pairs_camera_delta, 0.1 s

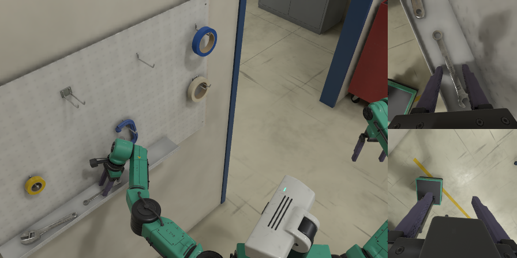R 587 97 1266, 0 70 71, 100 1 -1, 80. L -354 232 1468, -42 70 58, -42 -71 56, 39. Camera 2291, 0 -70 -71

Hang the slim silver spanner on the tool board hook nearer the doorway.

R: position x=+1 y=+1 z=-1 rotation rx=+0.1 ry=+0.0 rz=+0.0 | L: position x=+0 y=+3 z=+4 rotation rx=+0.2 ry=+0.3 rz=+0.4 grip=-21
